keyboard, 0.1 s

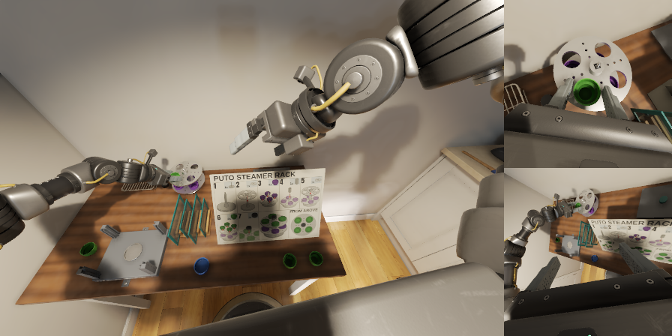R 16 235 273, -56 77 29, 80 42 42, 110. L -362 598 508, 37 75 56, 83 0 -55, 55. Base. Camera 1536, 0 73 68, 100 0 0

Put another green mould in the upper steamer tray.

L> d1 r9
